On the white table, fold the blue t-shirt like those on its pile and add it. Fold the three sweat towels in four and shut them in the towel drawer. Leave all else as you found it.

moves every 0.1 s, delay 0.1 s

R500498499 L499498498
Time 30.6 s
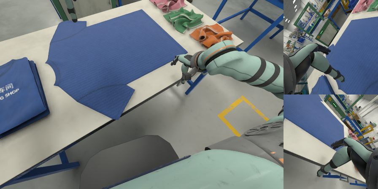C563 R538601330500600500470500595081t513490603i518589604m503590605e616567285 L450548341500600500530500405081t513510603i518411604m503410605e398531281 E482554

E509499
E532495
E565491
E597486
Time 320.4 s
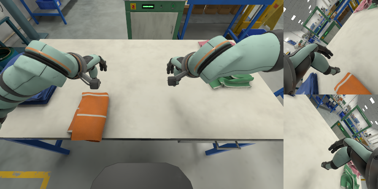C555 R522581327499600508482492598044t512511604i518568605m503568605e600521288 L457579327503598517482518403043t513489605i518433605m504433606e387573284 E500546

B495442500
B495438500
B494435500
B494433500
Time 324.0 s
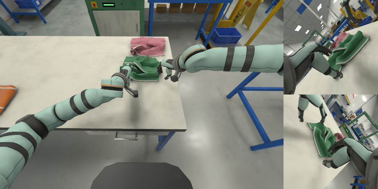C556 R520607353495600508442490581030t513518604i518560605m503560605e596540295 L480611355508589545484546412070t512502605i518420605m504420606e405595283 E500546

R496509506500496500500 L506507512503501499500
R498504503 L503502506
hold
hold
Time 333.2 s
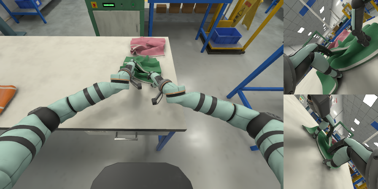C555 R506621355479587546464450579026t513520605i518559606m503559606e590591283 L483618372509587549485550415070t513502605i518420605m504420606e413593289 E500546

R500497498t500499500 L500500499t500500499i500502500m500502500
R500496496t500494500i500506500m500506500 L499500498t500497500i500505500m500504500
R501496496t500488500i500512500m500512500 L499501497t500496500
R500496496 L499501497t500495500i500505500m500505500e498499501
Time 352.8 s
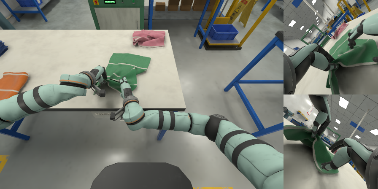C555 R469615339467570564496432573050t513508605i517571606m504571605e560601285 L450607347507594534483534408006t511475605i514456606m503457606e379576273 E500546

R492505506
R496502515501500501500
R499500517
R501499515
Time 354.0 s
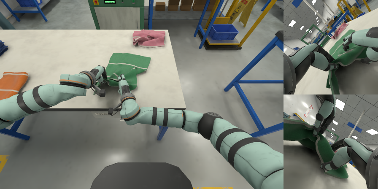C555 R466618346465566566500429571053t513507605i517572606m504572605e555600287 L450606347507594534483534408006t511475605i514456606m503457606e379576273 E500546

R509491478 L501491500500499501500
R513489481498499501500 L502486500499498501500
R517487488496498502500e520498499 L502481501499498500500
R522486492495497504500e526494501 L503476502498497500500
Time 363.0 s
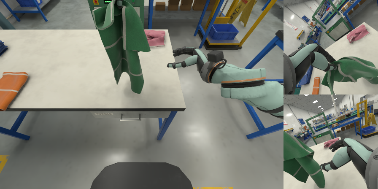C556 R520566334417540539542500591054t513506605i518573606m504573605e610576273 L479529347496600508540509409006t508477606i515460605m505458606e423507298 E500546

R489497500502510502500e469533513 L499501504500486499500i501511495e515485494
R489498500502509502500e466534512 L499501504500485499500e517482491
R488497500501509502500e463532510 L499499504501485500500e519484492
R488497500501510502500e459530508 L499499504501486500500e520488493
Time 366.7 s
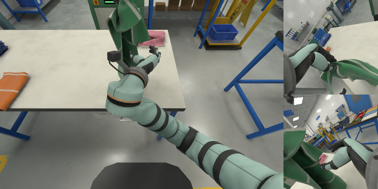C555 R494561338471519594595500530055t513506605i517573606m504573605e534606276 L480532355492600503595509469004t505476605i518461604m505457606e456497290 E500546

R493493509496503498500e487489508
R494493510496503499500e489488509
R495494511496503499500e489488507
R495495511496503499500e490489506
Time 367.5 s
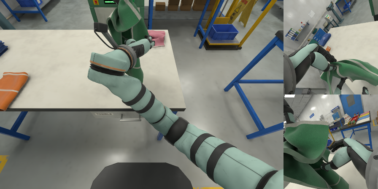C555 R490558349481531593598500520055t513506605i517573606m504573605e523597281 L480532355492600503595509469004t505476605i518461604m505457606e456497290 E500546

R499497508
R500498505499501500500
R500498502
R500498500
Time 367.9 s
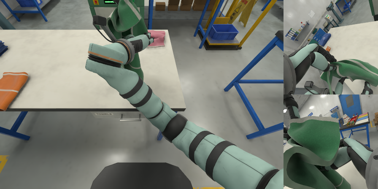C556 R489557352483534592598500518055t513506605i517573606m504573605e521593283 L480532355492600503595509469004t505476605i518461604m505457606e456497290 E500546

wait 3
L501498497
L501498495
R500499499 L500499495e504497497
L500499495
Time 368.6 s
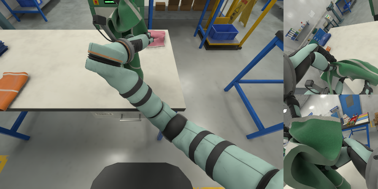C556 R489557353483534593598500518055t513506605i517573606m504573605e521593283 L480532354491600503595509469004t505476605i518461604m505457606e456496289 E500546

R501499498 L501498495
L500498495
R500499499t500504500i500498500m500498500
Rt500507500i500496500m500497500
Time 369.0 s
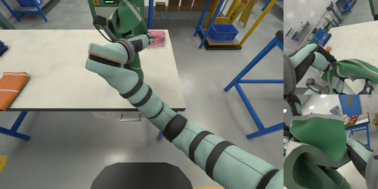C556 R489558352483534593598500518055t513506605i517573606m504573605e521594283 L480532353492600503595509469004t505476605i518461604m505457606e456494288 E500546

R500499499
Ri500497500m500497500
Ri500497500m500497500
Rt500506499i500495499m500495499
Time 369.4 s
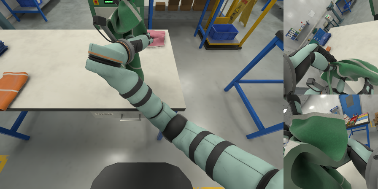C556 R489558352483534593598500518045t513512605i517569606m504570605e521594282 L480532353492600503595509469004t505476605i518461604m505457606e456494287 E500546

Rt501512498i500491499m500493499
Rt501517496i500488498m500492498
Rt501515497i500489498m500492499
Rt501512497i500491498m500493499
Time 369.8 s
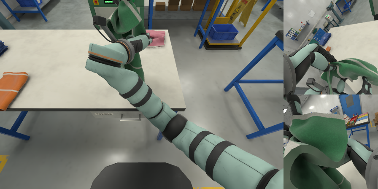C556 R489558352483534593598500518027t514522603i517560605m504563604e521594282 L480532353492600503595509469004t505476605i518461604m505457606e456494287 E500546

Rt500508499i500493499m500494500
Rt500506499i500495500m500495500
Rt500505499i500495500m500495500
Rt500505499i500495499m500495499
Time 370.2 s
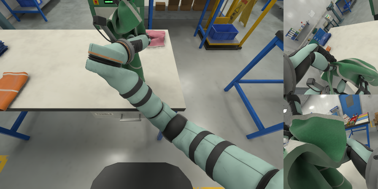C556 R489558352483534593598500518006t514534601i517550603m504555604e521594282 L480532353492600503595509469004t505476605i518461604m505457606e456494288 E500546

Rt500505499i500495499m500495500
Rt500506498i500494498m500496499
Rm500496499
Rt500507498i500493498m500496499
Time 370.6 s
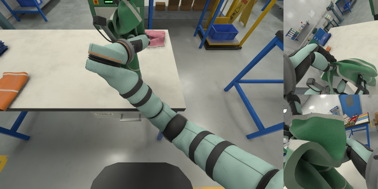C556 R489558352483534593598500518002t514535601i518549604m504550604e521594282 L480532353492600503595509469004t505476605i518461604m505457606e456494288 E500546

hold
Ri499492498
Rt500508497m500496499
Ri499491497m500495499
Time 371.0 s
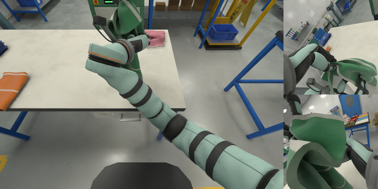C556 R489558352483534593598500518002t514535602i518549604m504549604e521594282 L480532353492600503595509469004t505476605i518461604m505457606e456494288 E500546

Rt500509497
hold
Rt500510496i500491497m500495498
hold
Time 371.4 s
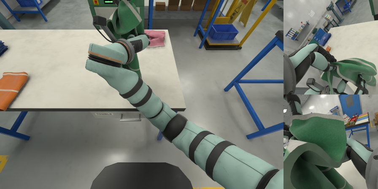C556 R489558352483534593598500518001t514535602i517549604m503549605e521594282 L480532353492600503595509469004t505476605i518461604m505457606e456494288 E500546

Ri500490497
hold
Rt500511496i499490496m501495498
Rm501494498
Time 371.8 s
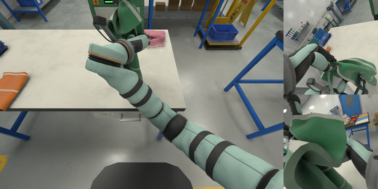C556 R489558352483534593598500518001t514534602i518548605m503548605e521594282 L480532353492600503595509469004t505476605i518461604m505457606e456494288 E500546

hold
hold
Ri500490496
hold
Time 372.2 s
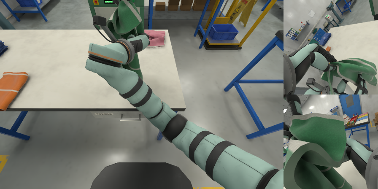C556 R489558352483534593598500518001t514535603i517548605m504548605e521594282 L480532353492600503595509469004t505476605i518461604m505457606e456494288 E500546

hold
hold
hold
hold
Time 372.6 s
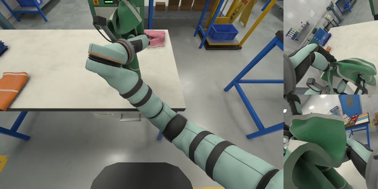C556 R489558352483534593598500518001t514535603i518548605m504548605e521594282 L480532353492600503595509469004t505476605i518461604m505457606e456494288 E500546

hold
hold
hold
hold
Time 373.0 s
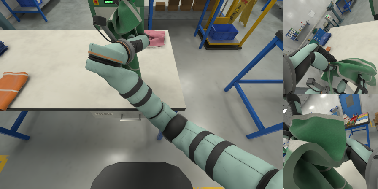C556 R489558352483534593598500518001t514535603i518548605m504548605e521594282 L480532353492600503595509469004t505476605i518461604m505457606e456494288 E500546

hold
hold
R502498499499498499500 L500499498500502499500
R505497499499495499500e513501506 L499499498500505499500
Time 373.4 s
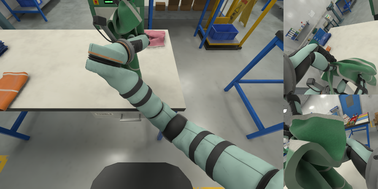C556 R489558352483534593598500518001t514535603i518548605m504548605e521594282 L480532353492600503595509469004t505476605i518461604m505457606e456494288 E500546

R507497498498492499500t500512495e520501510 L498499498501509499500
R509496498497489499500e524501511 L498500498502511498500
R510495499497487499500e527500512 L498500497502513498500
R511494500497486498500e528499512 L498499497502515498500
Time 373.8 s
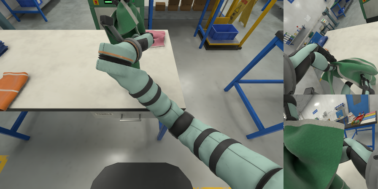C555 R492557352471538588595499532001t514534603i518548605m504548605e531594287 L479533353495600506589508455004t506476605i518461604m505457606e446491288 E500546

R510493499496486498500e525498510 L497500498503515497500
R510492499496486498500 L497500498503515497500
R509491499496486498500 L497499497502515497500
R508491499496485498500 L497500497502516497500
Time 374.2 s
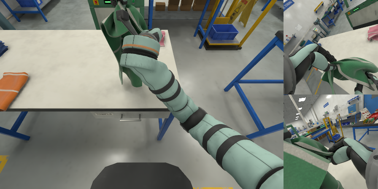C555 R496555352456543579587499549001t514534603i518548605m504548605e539594290 L478534352499599511578507438005t507476605i519461605m505457606e437491288 E500546

R507491499497485498500e521494509 L497499497502516497500
R507491499497486498500e521492510 L497499497502515497500
R506489499496486496500e514491508 L497500498502514496500
R504488499496486494500e510489508 L496500498502513495500
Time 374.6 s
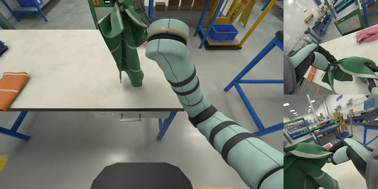C556 R498552352441549564574500568001t515534603i518548605m504547605e547592293 L477534352506599513561507421005t508476605i519460605m505457606e424493288 E500546

R503487498496487493500e512485511 L495499497502513493500
R503487498496488492500e515481513 L495499497501513493500
R503485499496488492500e511480512 L495499497501512493500
R503484499496487492500 L496499497502512492500
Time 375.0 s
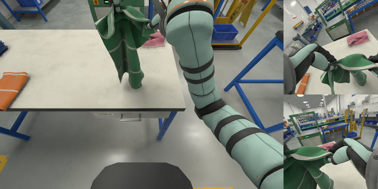C556 R500548351436559548558497581001t515534603i518548605m504547605e551586298 L476534351518597514544504411005t510476606i519460605m505457606e412498288 E500546

R503483498495487492500 L496499497501512492500
R503482499495487492500 L495499497501513493500
R502481499496487492500 L496500498502513492500
R501480498496488492500e509472511 L496500498501512492500
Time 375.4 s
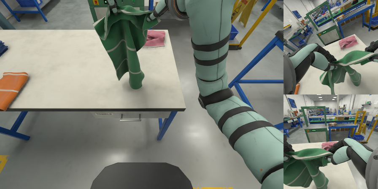C555 R501541351436570531540497591001t515534603i518548605m504547605e552577302 L474534350532594512527503404005t511477606i519460605m505458606e401504287 E500546

R501479498496488492500e516466511 L497499498501512493500
R502479499496487492500e516465509 L498499498502512492500
R500478499497488491500e513463507 L499500499501510490500
R498478499498490490500e509462505 L499501499500507488500
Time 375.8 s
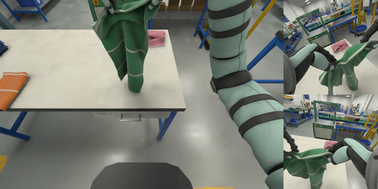C556 R501533350441580514522499598001t515534603i518548605m504547605e558562307 L473535350544589507509503400005t512477606i519460605m505458606e393511285 E500546

R494476499499491489500e503460504 L499501499500504486500
R491475499499492489500e498459502 L499501499499502485500
R490476499499493490500t499513495e494462500 L500502499498502485500
R490477498500494491500 L501502499499502487500
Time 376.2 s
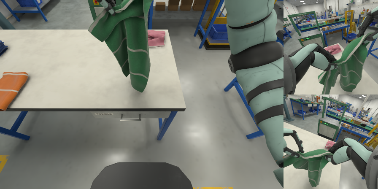C556 R499524350455589504507500600001t515534603i518548605m504547605e560543308 L473535350562579503502502400005t512477606i519460605m505458606e386518283 E500546

R492482498500496493500 L502501498499501490500
R494487499500497495500i499490496 L502500498499501493500
R498492499m500495498 L502500499500501496500
hold
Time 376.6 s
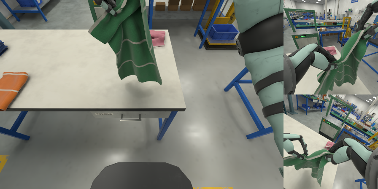C556 R495517350465594499500501600001t515534603i517548605m504547605e556531308 L474536350574568500501500400005t512477606i519460605m505458606e384522282 E500546

L501499499
hold
R501498498
hold
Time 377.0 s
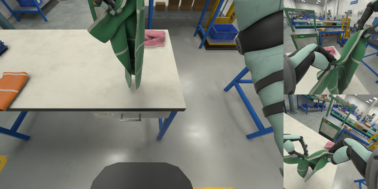C556 R495516350466594500500500600001t515534603i517548605m503547605e555531307 L474536350575567500500500400005t512477606i519459605m505458606e383522282 E500546

hold
hold
hold
hold
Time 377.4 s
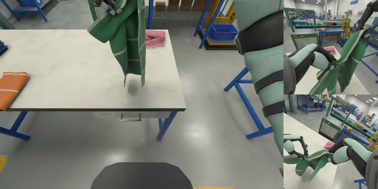C556 R495516350466594500500500600001t515534603i517548605m503547605e555531308 L474536350575567500500500400005t512477606i519459605m505458606e383522282 E500546

hold
hold
hold
hold
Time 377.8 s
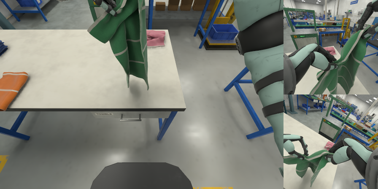C556 R495516350466594500500500600001t515534603i517548605m503547605e555531307 L474536350575567500500500400005t512477606i519459605m505458606e383522282 E500546

hold
hold
hold
hold
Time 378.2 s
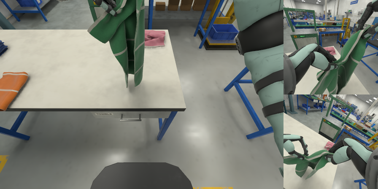C556 R495516350466594500500500600001t515534603i517548605m503547605e555531307 L474536350575567500500500400005t512477606i519459605m505458606e383522282 E500546

hold
hold
hold
hold
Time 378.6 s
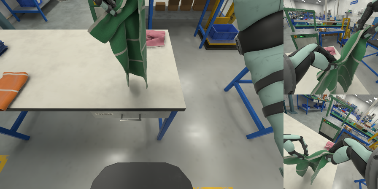C556 R495516350466594500500500600001t515534603i517548605m503547605e555531307 L474536350575567500500500400005t512477606i519459605m505458606e383522282 E500546

hold
hold
hold
hold
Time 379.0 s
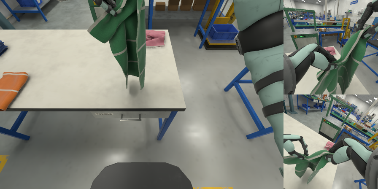C556 R495516350466594500500500600001t515534603i517548605m503547605e555531307 L474536350575567500500500400005t512477606i519459605m505458606e383522282 E500546

hold
hold
hold
hold
